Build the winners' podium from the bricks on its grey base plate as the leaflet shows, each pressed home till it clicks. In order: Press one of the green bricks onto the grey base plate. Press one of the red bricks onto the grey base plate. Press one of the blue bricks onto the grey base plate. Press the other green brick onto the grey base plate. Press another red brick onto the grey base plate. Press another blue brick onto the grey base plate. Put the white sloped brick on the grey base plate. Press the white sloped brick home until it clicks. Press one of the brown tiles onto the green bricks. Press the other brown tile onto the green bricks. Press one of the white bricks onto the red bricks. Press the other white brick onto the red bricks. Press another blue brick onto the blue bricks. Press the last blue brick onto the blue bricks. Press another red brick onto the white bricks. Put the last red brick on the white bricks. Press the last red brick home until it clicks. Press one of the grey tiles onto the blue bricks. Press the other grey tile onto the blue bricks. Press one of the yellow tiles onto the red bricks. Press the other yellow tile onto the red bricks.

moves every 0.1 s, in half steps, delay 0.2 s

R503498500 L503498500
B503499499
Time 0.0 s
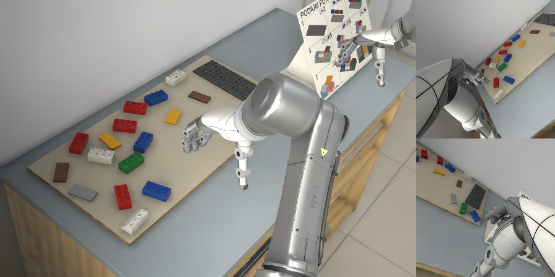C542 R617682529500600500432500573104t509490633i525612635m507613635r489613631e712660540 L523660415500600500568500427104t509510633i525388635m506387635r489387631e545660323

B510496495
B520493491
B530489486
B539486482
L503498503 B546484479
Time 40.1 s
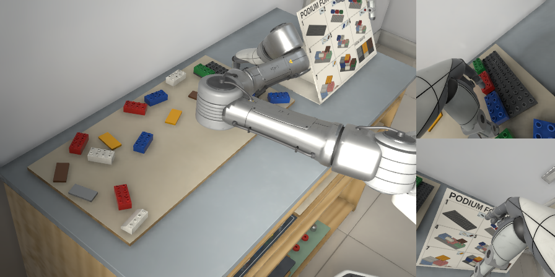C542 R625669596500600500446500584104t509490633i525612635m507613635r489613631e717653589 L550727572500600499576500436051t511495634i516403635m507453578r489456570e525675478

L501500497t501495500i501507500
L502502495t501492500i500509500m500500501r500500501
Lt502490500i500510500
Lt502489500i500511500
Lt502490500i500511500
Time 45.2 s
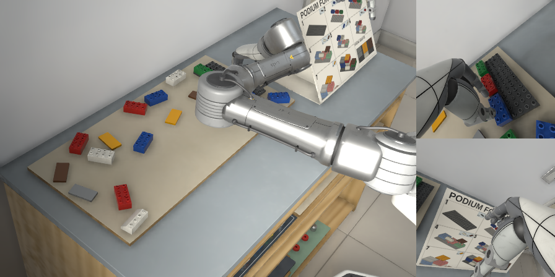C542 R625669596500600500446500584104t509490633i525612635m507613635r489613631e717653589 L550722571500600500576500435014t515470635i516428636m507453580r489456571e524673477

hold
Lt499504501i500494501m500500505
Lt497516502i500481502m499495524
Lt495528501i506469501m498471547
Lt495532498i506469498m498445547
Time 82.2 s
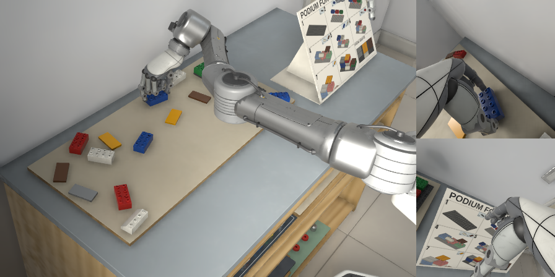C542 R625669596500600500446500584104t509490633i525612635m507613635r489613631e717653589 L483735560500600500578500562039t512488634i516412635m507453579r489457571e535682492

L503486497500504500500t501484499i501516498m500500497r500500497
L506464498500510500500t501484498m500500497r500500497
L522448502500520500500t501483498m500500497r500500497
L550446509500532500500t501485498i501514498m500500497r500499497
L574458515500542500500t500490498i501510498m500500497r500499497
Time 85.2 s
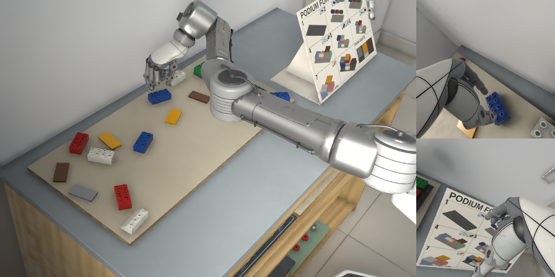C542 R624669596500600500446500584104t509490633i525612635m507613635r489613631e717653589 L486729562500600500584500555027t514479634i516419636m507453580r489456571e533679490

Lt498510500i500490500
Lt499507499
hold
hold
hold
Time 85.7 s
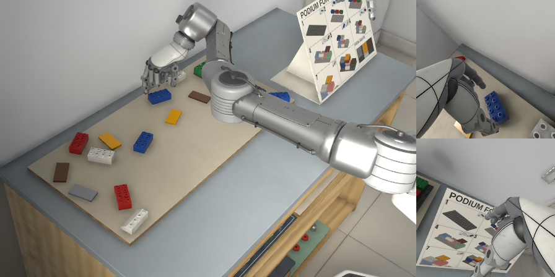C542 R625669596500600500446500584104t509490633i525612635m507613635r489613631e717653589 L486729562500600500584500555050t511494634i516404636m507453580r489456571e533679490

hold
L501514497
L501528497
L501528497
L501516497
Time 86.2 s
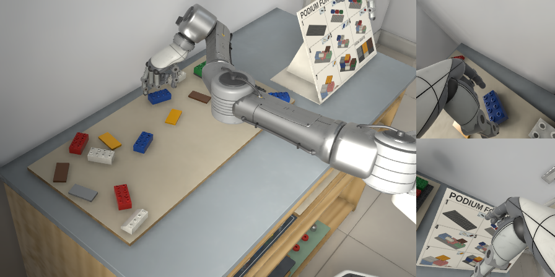C542 R625669596500600500446500584104t509490633i525612635m507613635r489613631e717653589 L486733562500600500584500555050t511495634i516404636m507453580r489456571e534681490

L501506497
hold
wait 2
Lt501496500i500503500
Lt501494501i500504500
Li500504500
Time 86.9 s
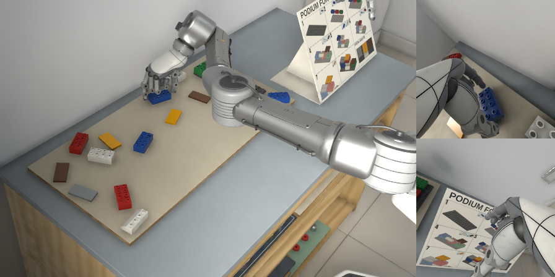C542 R625669596500600500446500584104t509490633i525612635m507613635r489613631e717653589 L486735562500600500584500555048t511493634i516405636m507453580r489456571e534683490

Lt501496500i500504500
Li500504500
Lt500498500i500505500
Lt501497500
Lt500497500m500500499
Lt500490499i500508499m500500497r500500497
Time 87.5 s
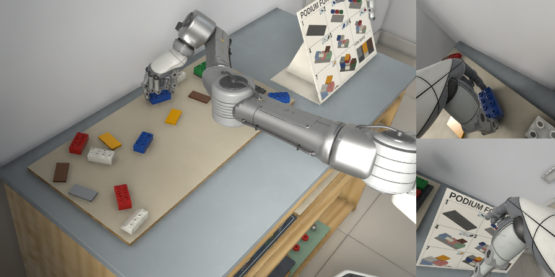C542 R625669596500600500446500584104t509490633i525612635m507613635r489613631e717653589 L486735562500600500584500555040t512488634i516411636m507453580r489456571e534683490

Lt501485499i501514499m500500496
L506484498500504500500t500485499i501515499r500500497
L508460499500510500500t501484498i502516498m500500497r500500497e493476492
L527446503500522500500t501484498m500500497r500500497
L559446510500536500500t500484498m500500497r500500497
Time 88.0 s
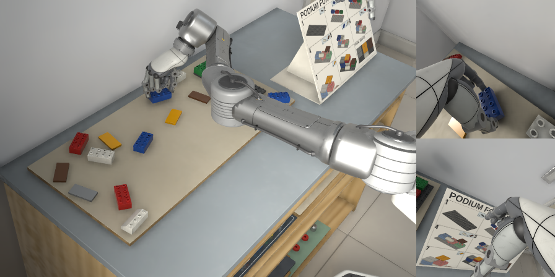C542 R624669596500600500446500584104t509490633i525612635m507613635r489613631e717653589 L487729563499600500587501550038t512487634i517413635m507453576r489456567e532680489

L587460516500546500500t501483498m500500497r500499497
L600478522499550498500t501483498m500500497r500499497
L605492524499552498500t501483498m500500497r500499497e492498486
L607498523499552498500t501484498m500500497r500499497e497498497
L605498522499550498500t501484498m500499497e501500502
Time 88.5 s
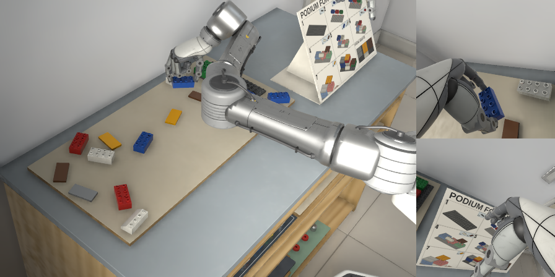C542 R625669596500600500446500584104t509490633i525612635m507613635r489613631e717653589 L511722568498600500600502508038t512487634i517413635m507453571r489455562e527677481

L605498524499550498500t501484498r500499498e504502505
L607498523499552498500t501484498m500499498r500499499
L609500523499552498500t501483498
L605502522501550497500t501483498
L596506521501546497500t501483498e510502515
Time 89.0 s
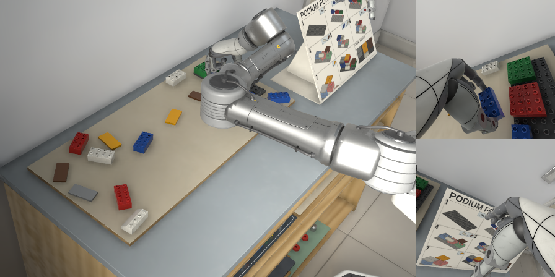C542 R625669596500600500446500584104t509490633i525612635m507613635r489613631e717653589 L540722575498600500592502461039t512487634i517413635m507452567r489454560e527677482

L582510518499540498500t501484498e509504514
L563516513499532498500t501484498
L539516507501522497500t501483498
L516508503t501483498
Lt501483498
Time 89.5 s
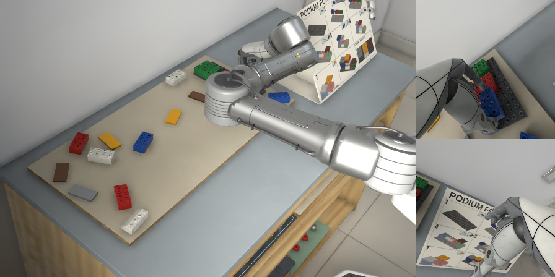C542 R625669596500600500446500584104t509490633i525612635m507613635r489613631e717654589 L556726578499600500577501436039t512487634i517413635m507452567r489454560e529679485

L501498497t501484498
Lt501484498
L501508497t501483498
L498526494497498499500t501483498
L497532493t501483498
L498524490t501483498
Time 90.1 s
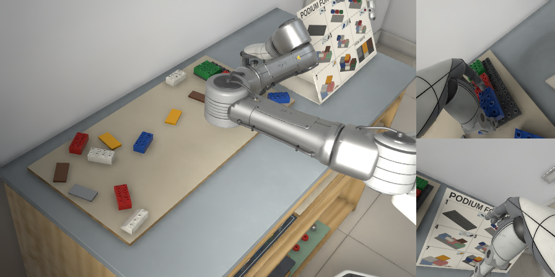C542 R625669596500600500446500584104t509490633i525612635m507613635r489613631e717654589 L557727578500600500577500436039t512487634i517413635m507452567r489454560e530681485

L498514490t501483498i500515498
Lt501483498
L497500499t502484498
L496500501t502484498
L496500500
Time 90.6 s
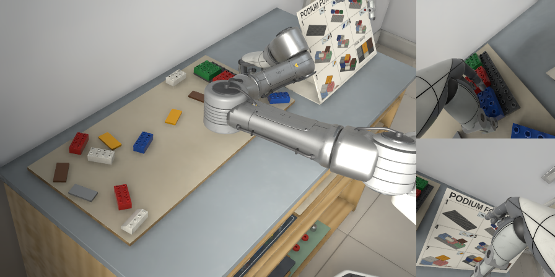C542 R625669596500600500446500584104t509490633i525612635m507613635r489613631e717654589 L556732577500600499577500437039t512487634i516413635m507452567r489454560e529683484

L496500500t502483499i501515499
Lt501484499
L499500498t501483499i501514499
L501500497t502482498
L503502497t502482498
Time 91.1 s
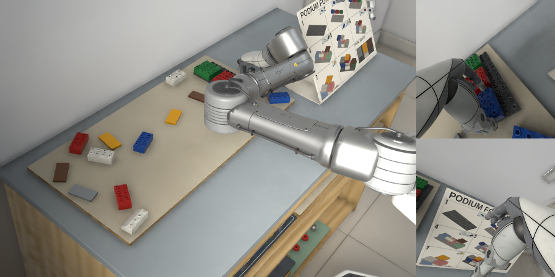C542 R625669596500600500446500584104t509490633i525612635m507613635r489613631e717654589 L555732577500600499577499437039t512488634i516413635m507452567r489454560e529683484

L503504497t502482498
L501506497t501483498i501515498
Lt501484498
Lt501484498
Lt501484498
Lt501483498
Lt501483498
L501510497t502474496i502524496m500500501r500500501
L501518497t503465493i503533493
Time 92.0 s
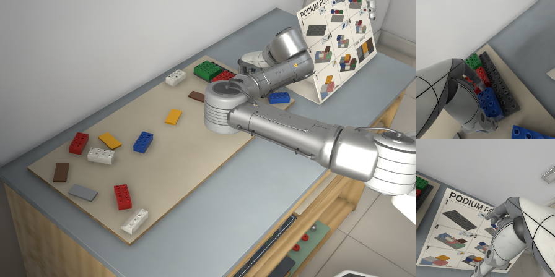C542 R625669596500600500446500584104t509490633i525612635m507613635r489613631e717654589 L556733577500600500577500437039t512487634i516413635m507452567r489454560e529683484

L500526496t503465492
L500532496t503464492i504534492
L499534496t503465492i504535492r500500499
Lt503465492
Lt503465492m500500499
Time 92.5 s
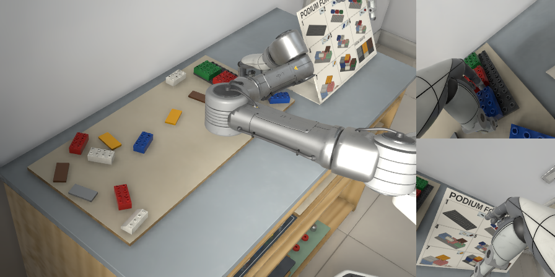C542 R625669596500600500446500584104t509490633i525612635m507613635r489613631e717654589 L556735577500600500577500437038t513486634i516413635m507452568r489454561e530685484

Lt503465492
Lt503465492
L500516496497498499500t501482498i502518498
L500502496t500499500i500500501m500500501e501490504
L500496496t500501500i500499500e501490502
L500496496t500501500
L502488495
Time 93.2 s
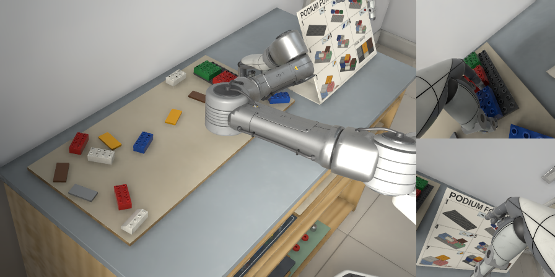C542 R625669596500600500446500584104t509490633i525612635m507613635r489613631e717653589 L556735577500600499578500437040t512487634i516411636m507452568r489454560e530684484

L504476494t500501500i500500499
L502462489500498500500t499504500i500496500r500500501
L495452482500494500500t499507500i500492500m500501505r500502505
L481456460500484500500t499505500i500493501m500502508r500501506
L460472428500474500500i501497500m500502508r500501506e473488457
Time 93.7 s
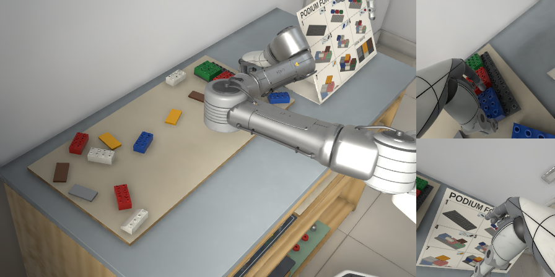C542 R625669596500600500446500584104t509490633i525612635m507613635r489613631e717653589 L556728575500600499579500439046t512492634i515407635m507452569r489454562e529680483

L446488403500466500500m500500506r500501506e463490435
L442494393500464500500m500499504r500501505e465494430
L442498393497462499500e467468429
L442500393497462499500e469442428
Re498502501 L442500392498462501500m500500501e475442424
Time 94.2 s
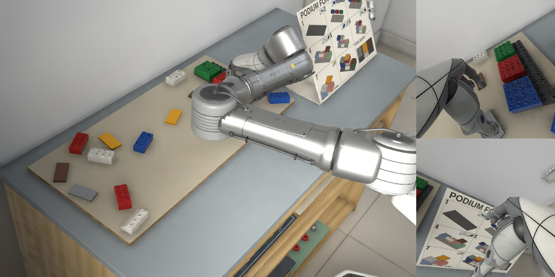C542 R624669596500600500446500584104t509490633i525612635m507613635r489613631e717653589 L544724554500600501592500462050t511494634i516404635m507453579r489456570e519675466

L441496394498462501500e478446420
L442500393497462499500e485462422
L442500393497460499500e489474421
L442500393497460499500
L441498394497462499500
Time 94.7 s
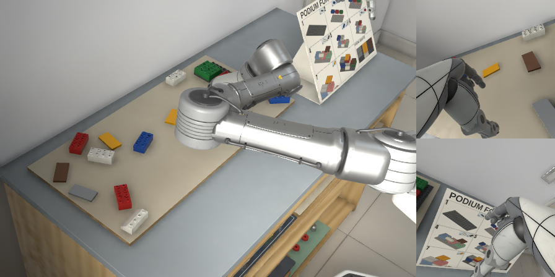C542 R625669596500600500446500584104t509490633i525612635m507613635r489613631e717653589 L528724526500600501600500496050t511494634i516404635m507453580r489456571e513663442

L442500392496462501500
L442498392498462501500
L442498393498462501500
L442500393498462501500e515472422
L443500395498462501500
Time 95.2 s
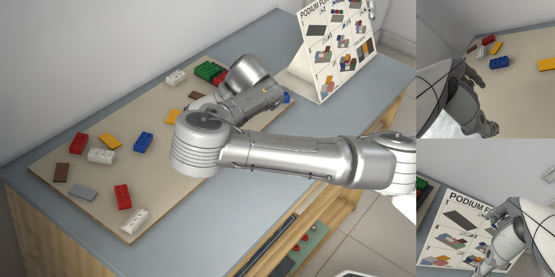C542 R624669596500600500446500584104t509490633i525612635m507613635r489613631e717653589 L512724497500600501595499532050t511494634i516404635m507453580r489456571e514658417

L443498395498462501500
L444498393498462501500
L445496395498462501500
L446498398498462501500
L449500404500464500500
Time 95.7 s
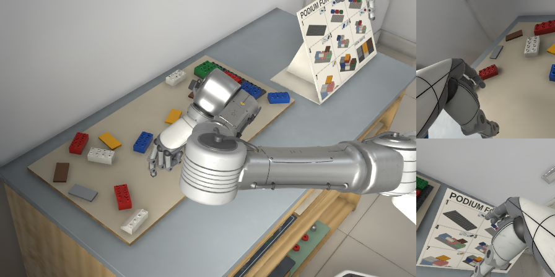C542 R624669596500600500446500584104t509490633i525612635m507613635r489613631e717653589 L494724466500600500575500566050t511494634i516404635m507453580r489456571e521650397

L454504413500468500500
L464508428499474503500
L473514446499480503500
L482520464498484501500
L490518480498490501500
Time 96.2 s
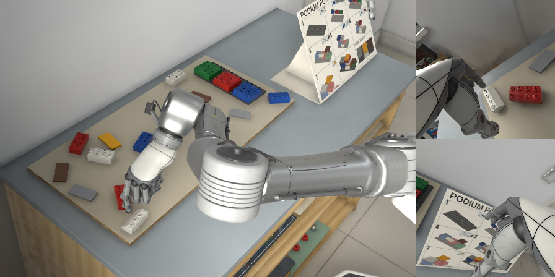C542 R624669596500600500446500584104t509490633i525612635m507613635r489613631e717653589 L483726446500600501556500583050t511494634i516404635m507453580r489456571e526646387

L499508492
hold
hold
hold
hold
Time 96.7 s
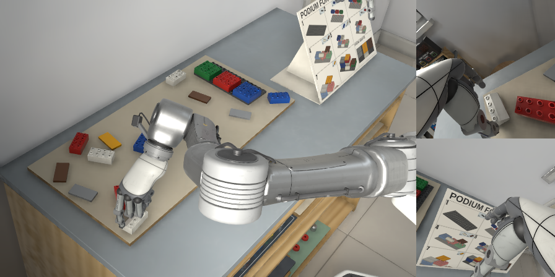C542 R624669596500600500446500584104t509490633i525612635m507613635r489613631e717653589 L481729442500600500551500586050t511494634i516404635m507453580r489456571e526646387

hold
L501498502
hold
L503496501
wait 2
L504516499500498500500
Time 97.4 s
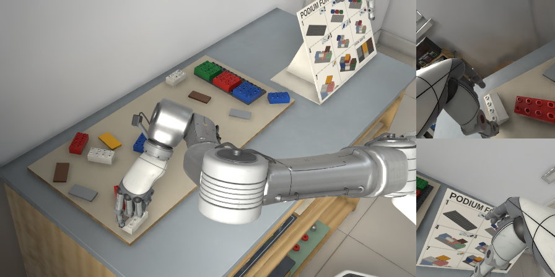C542 R624669596500600500446500584104t509490633i525612635m507613635r489613631e717653589 L481729442500600500551500586050t511494634i516404635m507453580r489456571e526646388

L504532499500496500500
L502528499
L501516497
hold
hold
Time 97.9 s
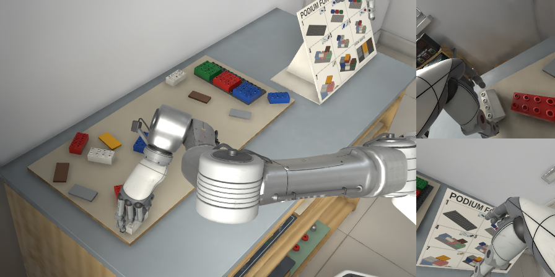C542 R624669596500600500446500584104t509490633i525612635m507613635r489613631e717653589 L481735442500600500549500587050t511494634i516404635m507453580r489456571e525649389

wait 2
Lt501497500i500504500
Lt501494500i500507500
hold
Lt501495500i500506500
Lt501495500i500506500
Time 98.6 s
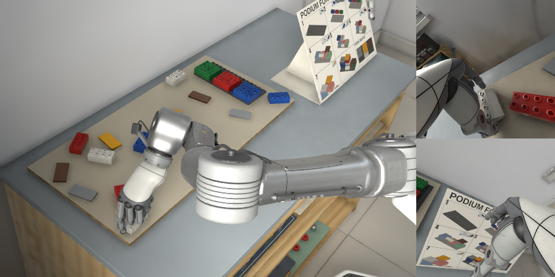C542 R624669596500600500446500584104t509490633i525612635m507613635r489613631e717653589 L481735442500600500550500587044t512490634i516409635m507453580r489456571e525649389

Lt500500501i500501500
Lt500494500i500506500m500500499
Lt501488499i501512499m500500496r500500497
L503494501t501483498i501516498
L504472505500504500500t500484499i501516499m500500497r500500497
L508448514500510500500t500484498i501517498m500500497r500500497
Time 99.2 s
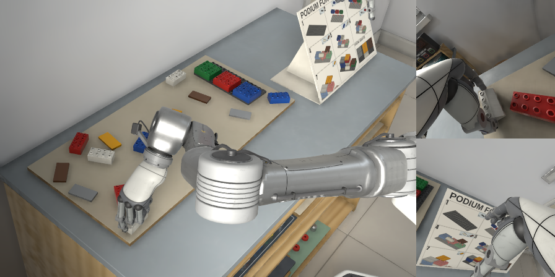C542 R624669596500600500446500584104t509490633i525612635m507613635r489613631e717653589 L481734442500600500550500587038t512487634i516412635m507453577r489456568e525649389

L521442545500520500500t500484498m500500497r500500497
L536450578500530500500t501484498m500500497r500500497
L545470603500534500500t501484498i502516498m500500497r500499497
L548486615500536500500t501484498m500500497r500499497
L551496618500538500500t500484498m500500497r500499497e464530576
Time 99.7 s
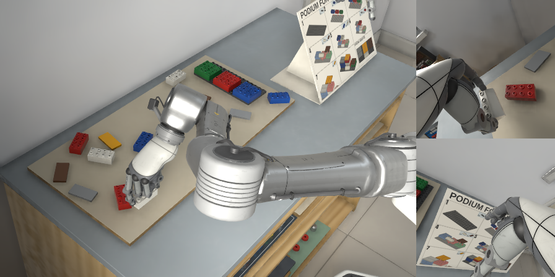C542 R624669596500600500446500584104t509490633i525612635m507613635r489613631e717653589 L489723461500600500569500572038t512487634i516413635m507453572r489455564e523649393

L553498617500538500500t500484498m500500497
L553498617502538499500t501484498m500499497r500499498
L551498618502538499500t501484498
L551498618502536499500t501484498m500499499r500499499
L550498616502536499500t501484498
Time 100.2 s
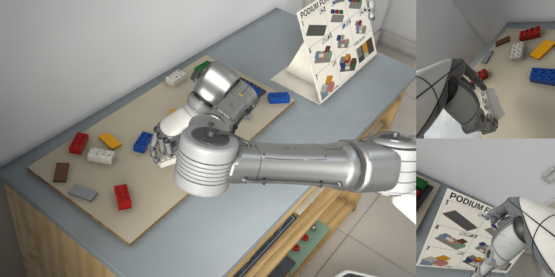C542 R624669596500600500446500584104t509490633i525612635m507613635r489613631e717653589 L502723493500600499590500543039t512487634i517413635m507452568r489454560e515657415

L550498616502536499500t501484498e493524599
L553498617503538501500t501484498e499516599
L552498615503538501500t501484498e505518597
L550498616502538499500t501484498
L550496616502538499500t501484498
